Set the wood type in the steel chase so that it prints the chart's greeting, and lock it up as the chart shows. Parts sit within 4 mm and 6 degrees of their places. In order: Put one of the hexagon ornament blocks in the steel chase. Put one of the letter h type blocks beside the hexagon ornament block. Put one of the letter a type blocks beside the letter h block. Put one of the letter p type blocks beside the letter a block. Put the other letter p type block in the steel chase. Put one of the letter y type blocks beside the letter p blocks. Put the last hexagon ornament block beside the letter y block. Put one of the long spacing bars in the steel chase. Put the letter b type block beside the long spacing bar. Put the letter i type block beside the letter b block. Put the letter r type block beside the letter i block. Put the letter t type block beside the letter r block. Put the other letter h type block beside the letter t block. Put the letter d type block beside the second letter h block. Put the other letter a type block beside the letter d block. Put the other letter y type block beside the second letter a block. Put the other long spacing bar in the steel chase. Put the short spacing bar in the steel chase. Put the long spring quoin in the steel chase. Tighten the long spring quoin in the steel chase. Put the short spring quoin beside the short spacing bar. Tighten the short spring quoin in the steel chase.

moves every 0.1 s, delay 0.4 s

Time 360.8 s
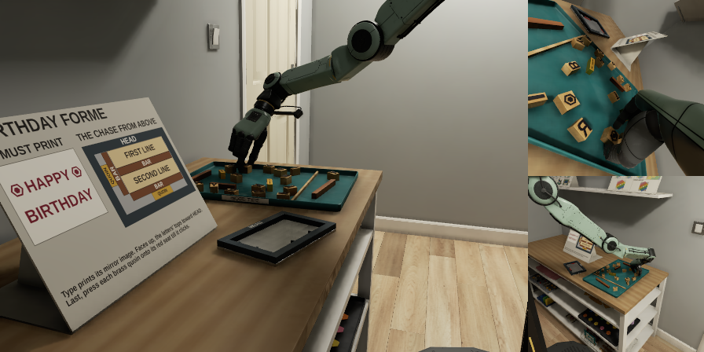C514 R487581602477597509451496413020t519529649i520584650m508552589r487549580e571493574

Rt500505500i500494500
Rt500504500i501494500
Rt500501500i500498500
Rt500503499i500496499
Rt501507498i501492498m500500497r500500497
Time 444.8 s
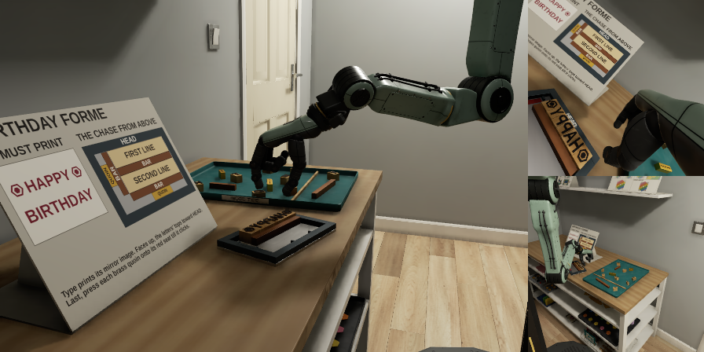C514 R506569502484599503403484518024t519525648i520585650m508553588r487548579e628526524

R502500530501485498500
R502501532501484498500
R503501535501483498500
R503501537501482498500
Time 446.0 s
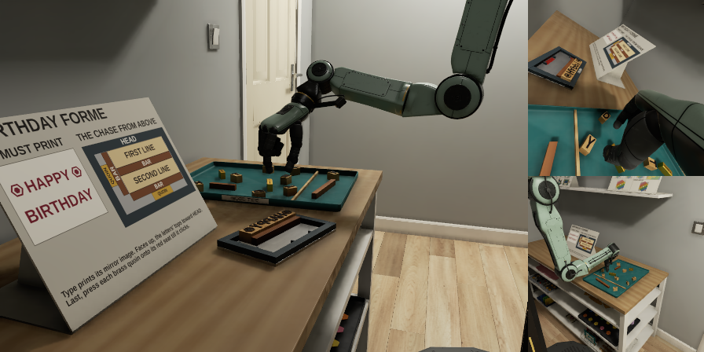C514 R511570551492600495422491438022t520527648i520585650m508552590r487549579e607523536

R501500511502494498500
R500500504
hold
hold
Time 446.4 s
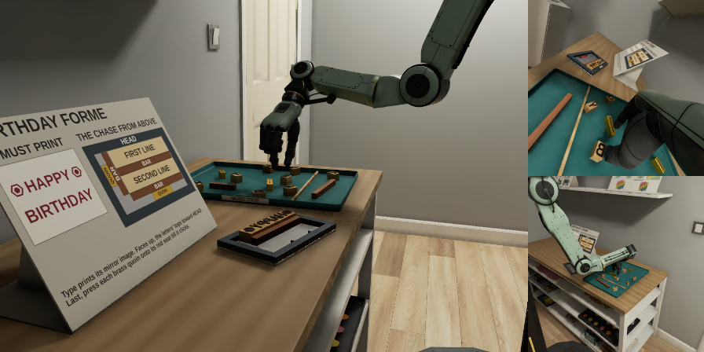C514 R512571568496600495442493419022t520527648i520585650m508552590r487549579e597518547

R503504499500499500500
R506509497
R507515497501500500500
R506519497
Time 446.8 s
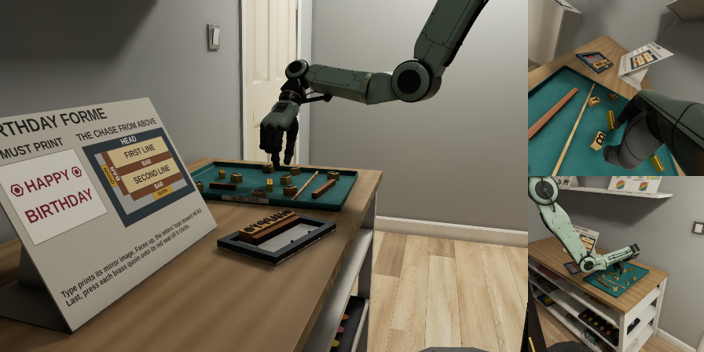C514 R513571571498600496446495416022t520527648i520585650m508552590r487549579e594517549

R503517498
R501512499
R500506500
hold
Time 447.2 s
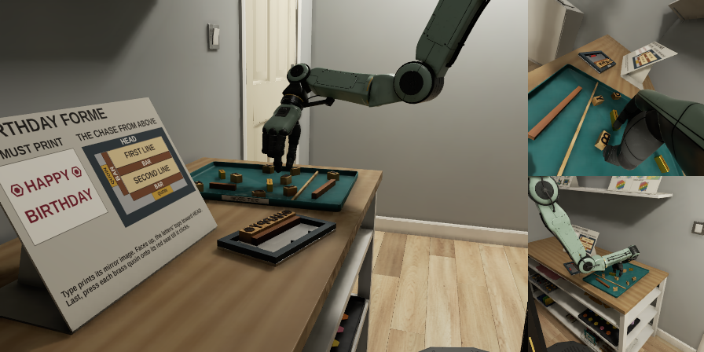C514 R515575570498600497447496415022t520527648i520585650m508552590r487549579e596518548

hold
hold
Rt500501500i500498500
Rt500504500i500495500
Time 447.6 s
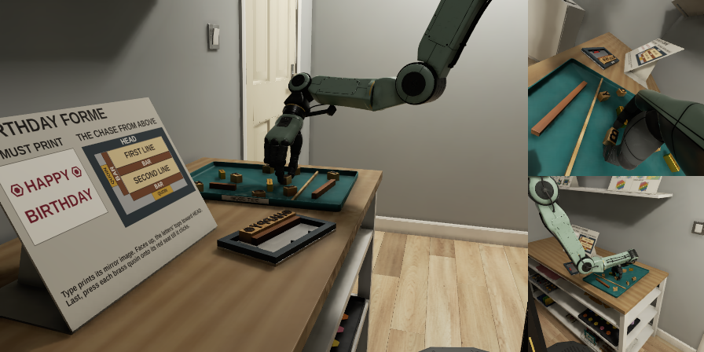C514 R515581569498600497447496416022t520527648i520585650m508552590r487549579e596518548

Ri500495500
Rt500504500i500495500
Rt500504500i501494500
Ri501494500
Rt499500500i500498500
Rt500504499i500495498m500500499r500500499
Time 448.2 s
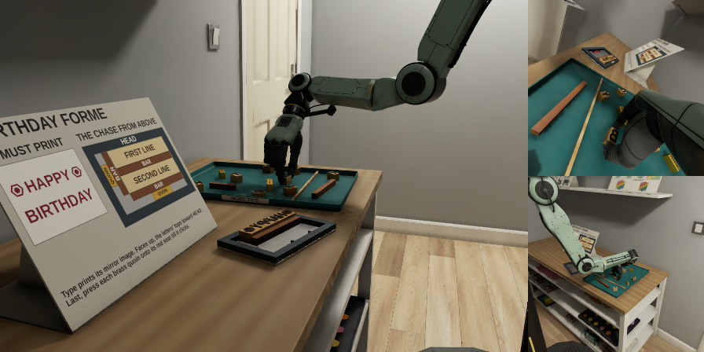C514 R515581569498600497447496416018t520530648i520581650m508552590r487549579e596518547

Rt501508498i501492497m500500496r500500496
Rt501510498i501491497
R500499500m500500496r500500496
R500493500t501510498i501491498m500500496r500500497
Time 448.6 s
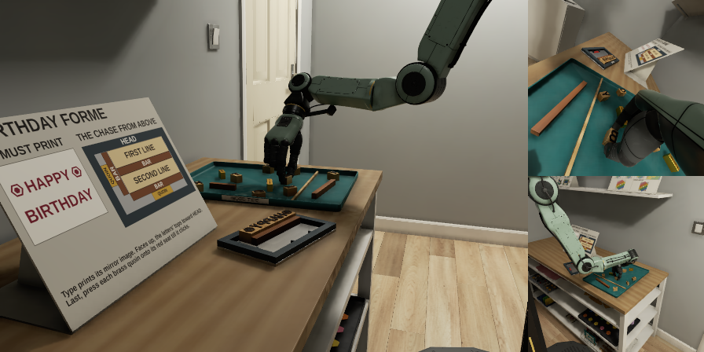C514 R515581569498600497447496416015t520532649i521578651m508552590r487549579e596518547

R500487500m500500496r500500497
R500480499m500500496r500501497
R500476496499501500500
R498482488499505500500m500500496r500501497
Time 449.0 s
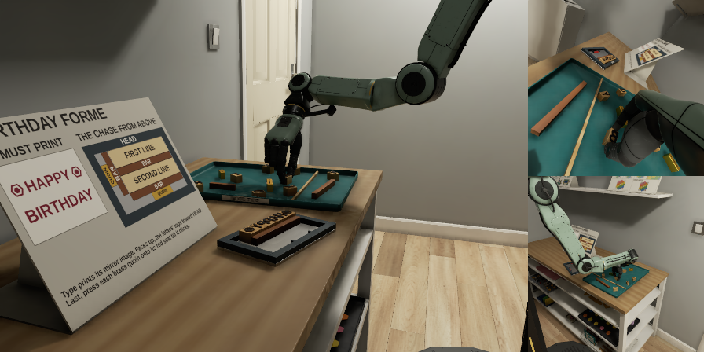C514 R515580569498600497447496416013t520532648i521576650m508553585r487549575e597518547

R496491478499508500500
R493496467499513501500m500500497r500501497
R492498458498517501500m500501497
R493499452498519502500
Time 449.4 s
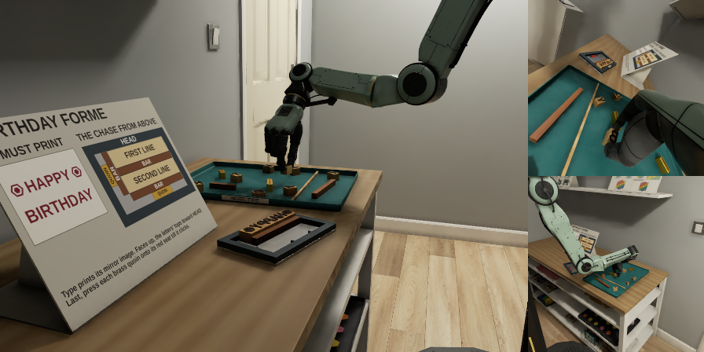C514 R515571568497600497445496417013t520532649i521577650m508553581r487550571e598519546

R493499450498521503500r500501499
R493498450498523503500
R494498451498523503500
R496500456499522503500
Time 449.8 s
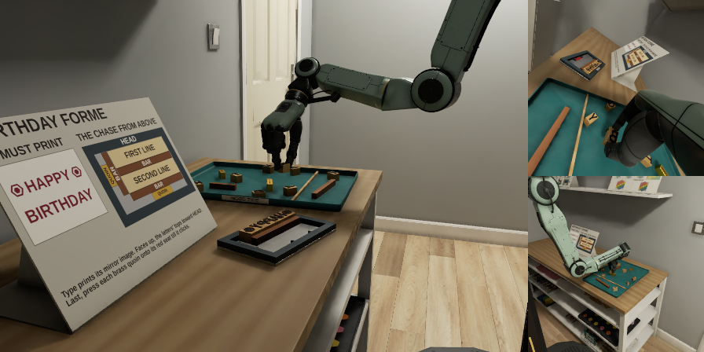C514 R512570555496600496431494428013t520532649i521577650m508553577r487551568e605522538

R498501462499520503500
R499500465499518503500
R501500469499517503500
R502501472500516503500
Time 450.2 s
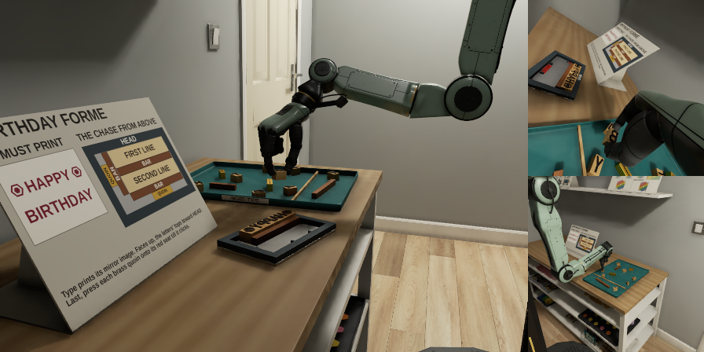C514 R509569533492600496411491455014t520532649i521577650m508554576r487552567e619525527

R502501473500515503500
R504501474499515503500
R506501474499515503500
R507501475500515502500
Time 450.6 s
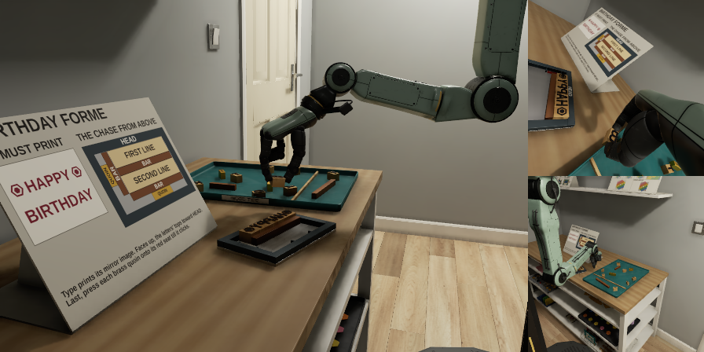C514 R508569516488599498402487486014t520532649i521577650m508554576r487552567e631525524

R507502475500516501500
R509502474500517502500
R513502472500518502500
R514502472500518502500
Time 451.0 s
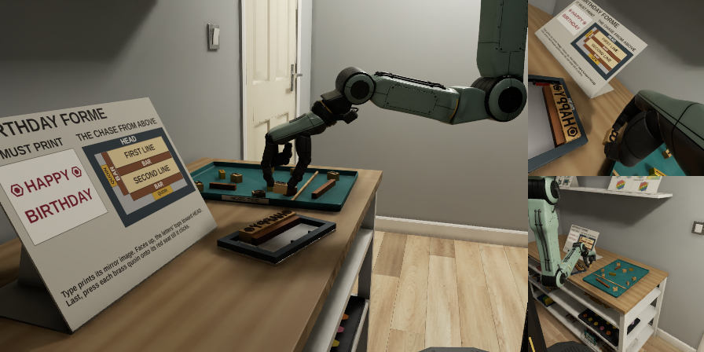C514 R510569504483599502402483509014t520532649i521577650m508554576r487552567e633525526

R516502471501518501500
R519503471501519501500
R516503476500515501500
R510502485500510500500
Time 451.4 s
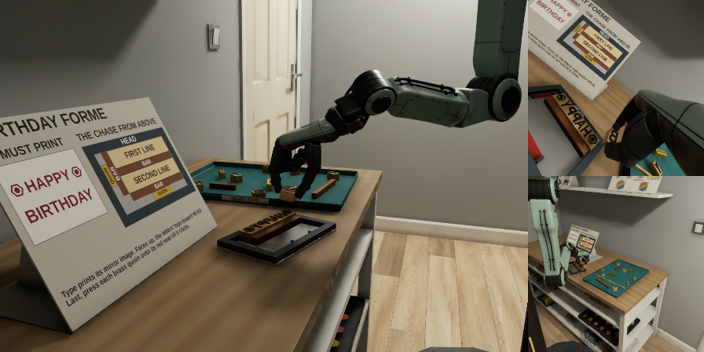C514 R515570493481598507408480535014t520532649i521577650m508554576r487552567e629526525

R505501493
hold
R501501501500500498500
hold
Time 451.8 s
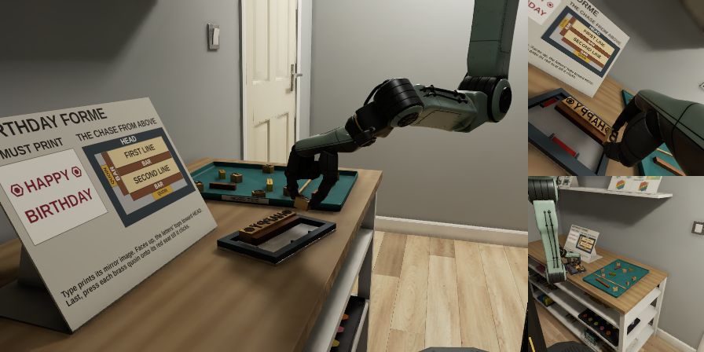C514 R521571482480597512419476554014t520532649i521577650m508554576r487552567e623525521

hold
R500501499500501500500
R500504500
R500508501500501500500
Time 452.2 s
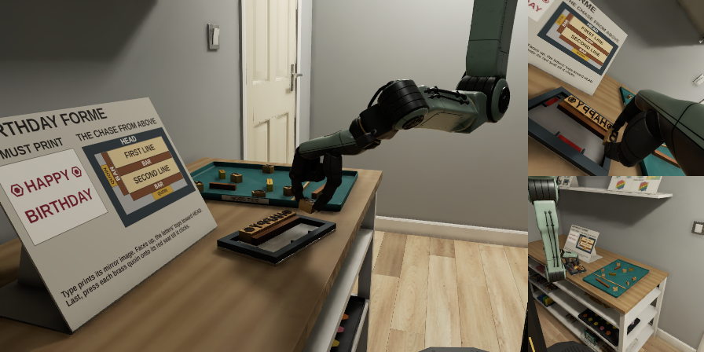C514 R523571481482597513422477558014t520532649i521577650m508554576r487552567e622525519

R500512501500502500500
R500514500
R500513500t502510498
R501510501
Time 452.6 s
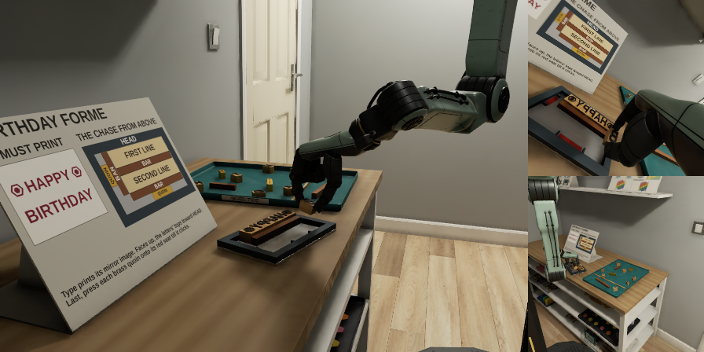C514 R523573481482597514422477559014t520532649i521577650m508554576r487552567e621525519

R501506501
R501503502
R502501503
hold
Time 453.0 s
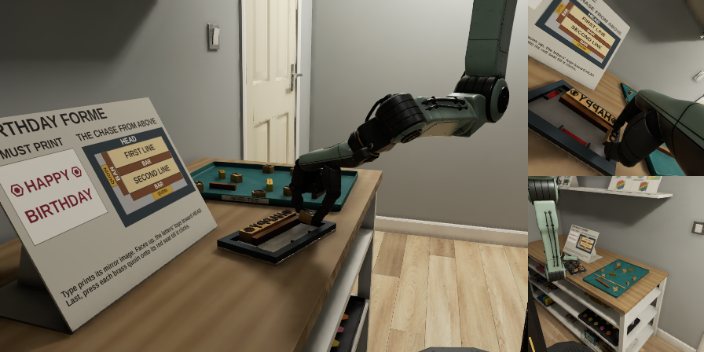C514 R523578481482597514423477560014t520532649i521577650m508554576r487552567e621525518

hold
hold
hold
hold
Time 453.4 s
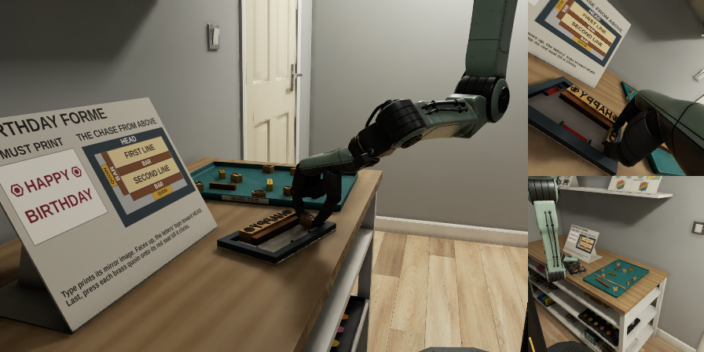C514 R524580482482597514423477560014t521533649i521577650m508554576r487552567e621525519

R501501501
hold
hold
Rt500507499i501494499
Rt500502500i500499500
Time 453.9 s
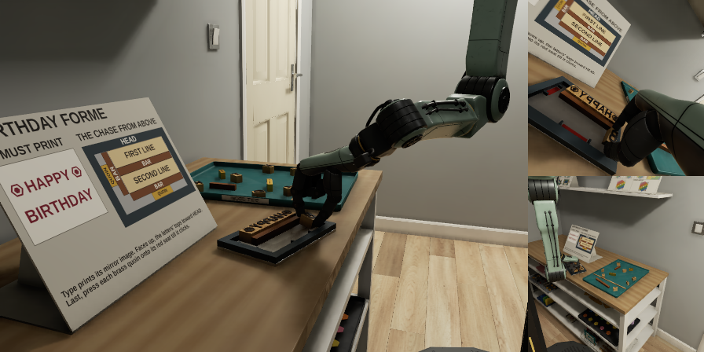C514 R524580482482597514423477560014t521533649i521577650m508554576r487552567e621525519

Rt500499500i500501500
hold
R500500501t500498500
Ri500500499
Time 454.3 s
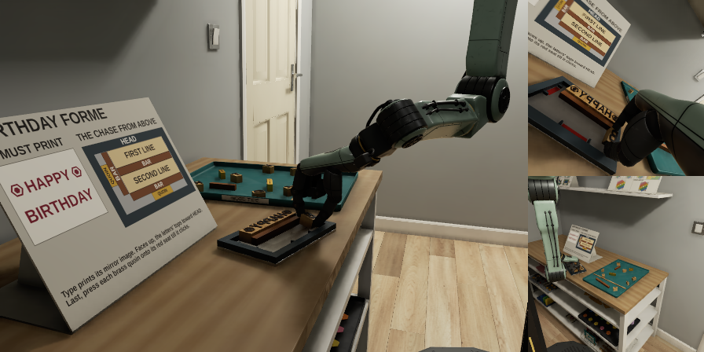C514 R524580482482597514423477560014t521533649i521577650m508554576r487552567e622525519

Rt499496500i499502500
Ri499503500
Rt499496500
Rt499495500i500501500
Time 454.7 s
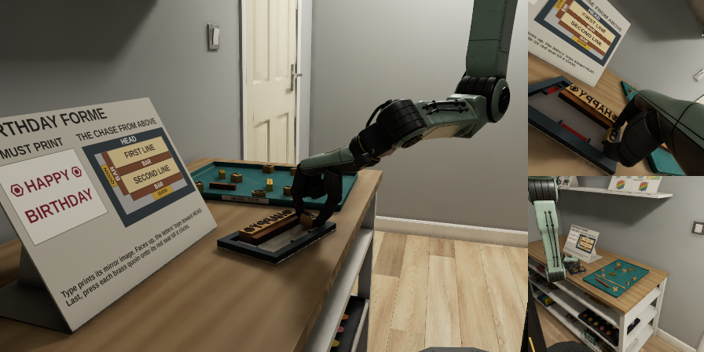C514 R524580482482597514423477560016t521531649i521579650m508554576r487552567e622525519

R501498500
R501491500i500499500
R500484500t498495501
R498479503500499500500t499500500i500501500m500499504r500499503
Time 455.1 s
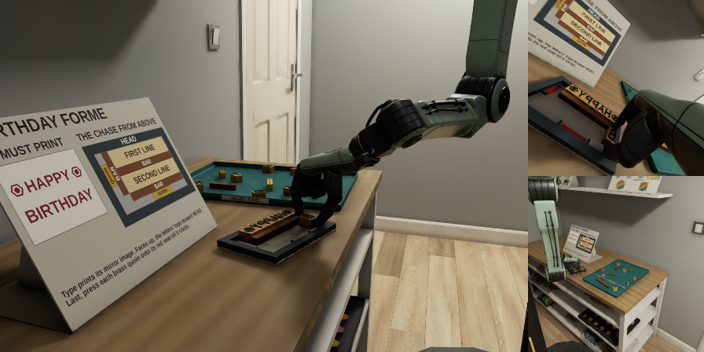C514 R524580482482597514423477560018t521531648i520582650m508554576r487552567e622525519

R495479511500496499500t499503500m500499507r500499506
R489487524500492499500m500501508r500499506
R484495534499489499500m500500508r500499507
R483498538499487499500m500500506r500499506
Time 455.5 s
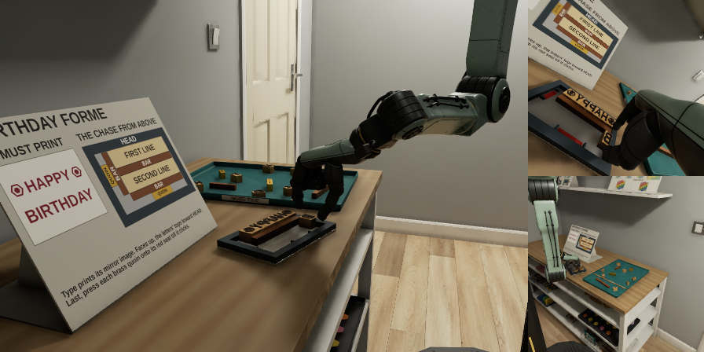C514 R524575482482597514423477560023t520526649i520581650m508554576r487552567e622525519

R484498539499486499500m500499505r500498505
R485499538499486499500
R486499537499487499500
R487499537500488500500
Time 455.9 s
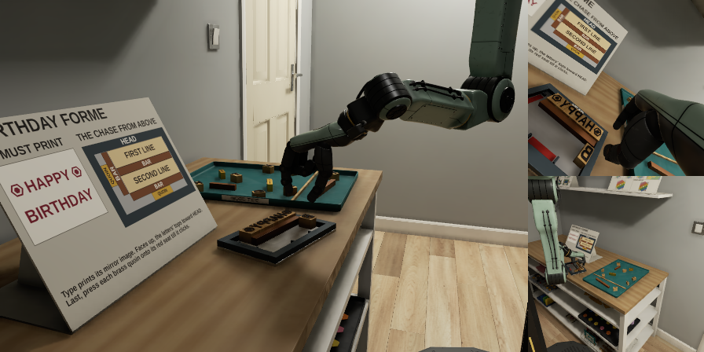C514 R519570494483598510415480549020t520529649i520583650m508553585r487550576e627526524

R488499537500488500500
R490500538500487499500
R490499538500487499500
R491499538500488499500
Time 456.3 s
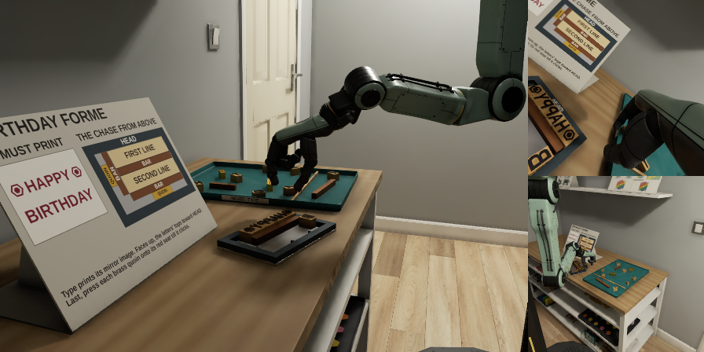C514 R512569512484599505405484528019t520529649i520583650m508552589r487548579e634525526

R493499538500488499500
R494499539500487499500
R496499542501486498500
R497499544501486498500
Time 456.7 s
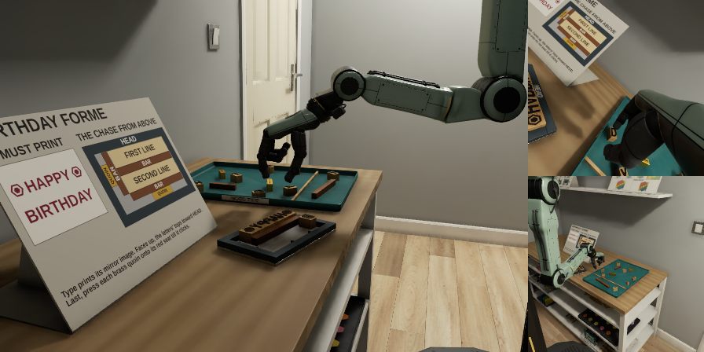C514 R508569527486599501402486511019t520529649i520583650m508552589r487548579e632525524

R500500547501485498500
R503501551501484497500
R507501553501484497500
R511501552501484497500
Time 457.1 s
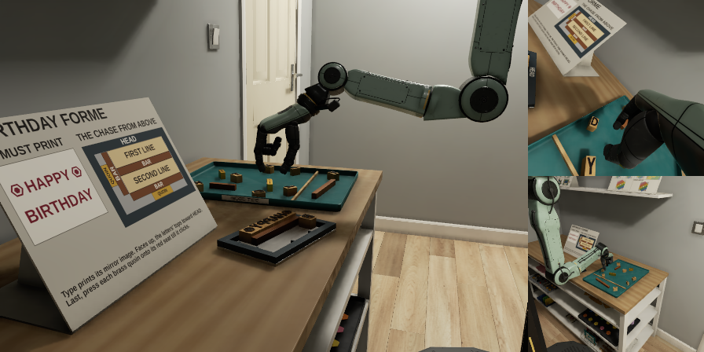C514 R506569547488599498402488487019t520529649i520583650m508552589r487548579e621525526

R516502550501485497500
R519503550502486498500
R521504547502486498500
R522504543502488497500
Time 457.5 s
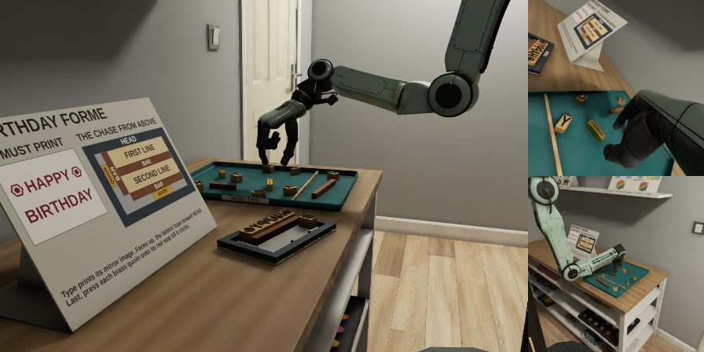C514 R509569570492600497407491463019t520529649i520583650m508552589r487548579e609523537

R518503532501491497500
R512502520501494498500
R506501510
hold
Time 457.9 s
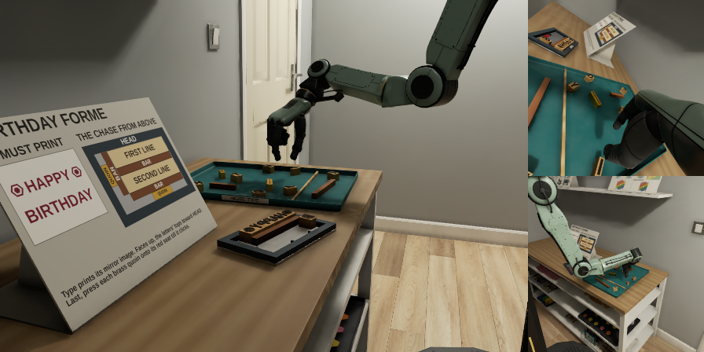C514 R519571591495600497417494445019t520529649i520583650m508552589r487548579e602519551

hold
hold
hold
hold
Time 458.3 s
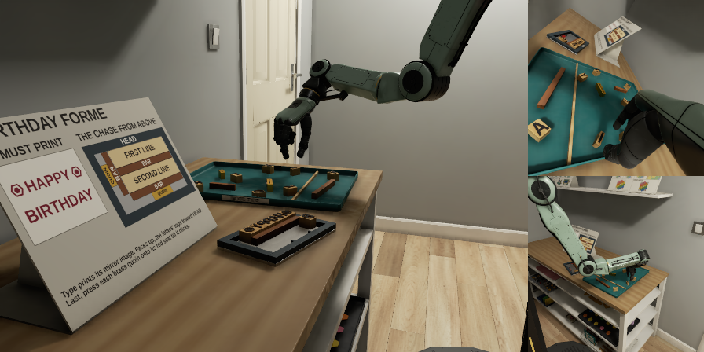C514 R522571597496600497420496440019t520529649i520583650m508552589r487548579e601517555

hold
R499500499
hold
R500500500
hold
R501501499t500498500i500502500
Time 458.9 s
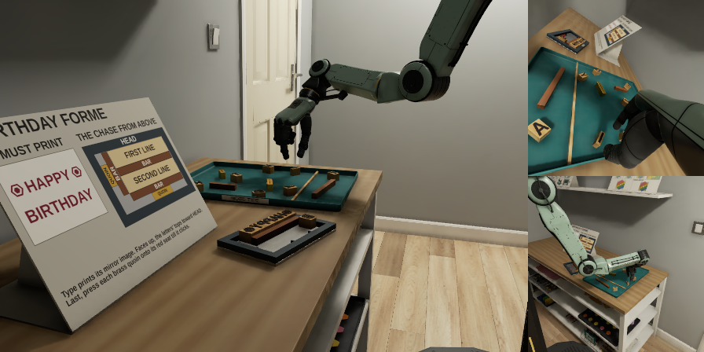C514 R522571597497600498420496440019t520529649i520583650m508552589r487548579e601517555

R502505497500499500500
R503510495
R503515494
R503518494
R502515497
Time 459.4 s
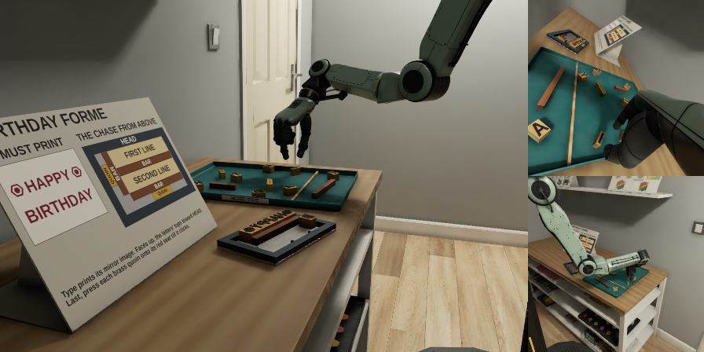C514 R522572597497600498420496440020t520529649i520583650m508552589r487548579e601517555

R501510499
R500505500
hold
hold
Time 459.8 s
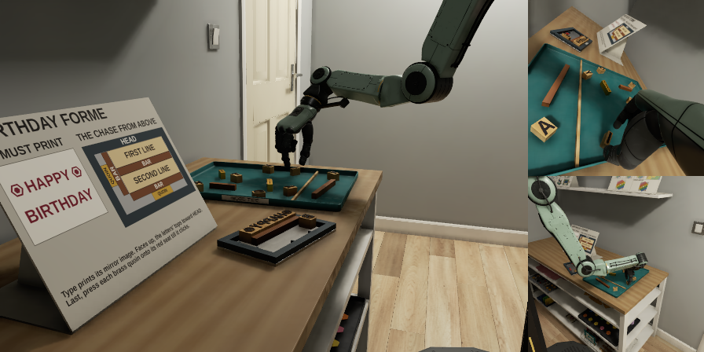C514 R524579594497600498420496439022t520527649i520585650m508553589r487548579e602518553

Rt500501500i500498500
Rt500505500i500495500
Ri500494500
Rt500505500i500494500
Rt500504500i501494500
Rt500499500i500498500
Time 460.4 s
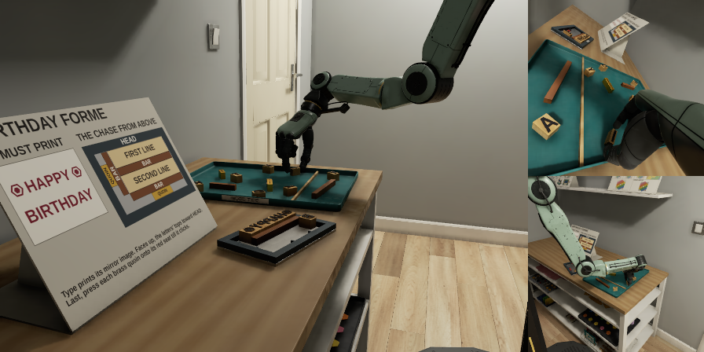C514 R524581594497600498420496440022t520527649i520584650m508552589r487548579e602518553

Rt500503499i501495498
Rt500507498i501492497m500500497r500501497
Rt501511497i501491497m500500496r500500496
R500494500i501492498
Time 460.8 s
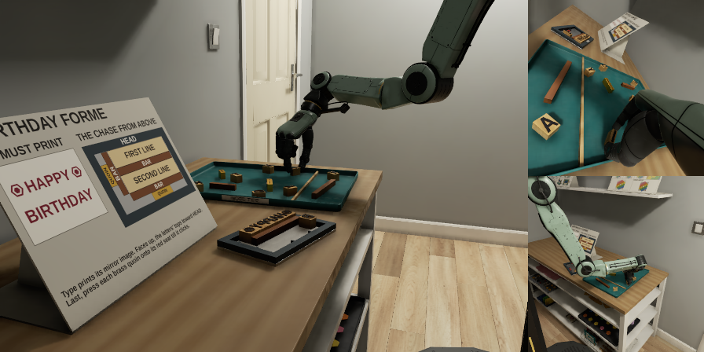C514 R524581594497600498420496440014t520532649i520579651m508552589r487548579e602518553

R500486500t501510498m500500496r500500497
R500479498m500500496r500500497
R499476494499500500500i501491498m500500496r500500497
R496481482t501509498m500500496r500501497
